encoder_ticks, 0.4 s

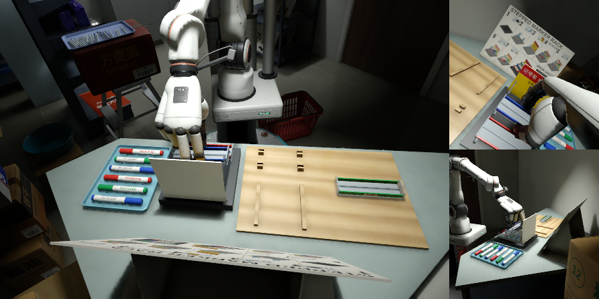R joints 19 -2 113 4 38 -27, 603 -126 93, 1 4 -100, 99 -17 1, 41, tips 21 35 176, 34 98 178, 9 98 177, -15 61 79, -31 60 72. Torso joints 340. Base. Camera 1128 -48 593, -73 -2 -69, 4 100 -7
2260,2030,3332,2099,2479,1736,41,21,35,176,34,98,178,9,98,177,-15,61,79,-31,60,72,340,0,0,2048

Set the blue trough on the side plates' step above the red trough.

2249,2028,3341,2076,2465,1764,26,22,45,175,33,94,177,9,93,177,-15,61,79,-31,60,72,340,0,0,2048
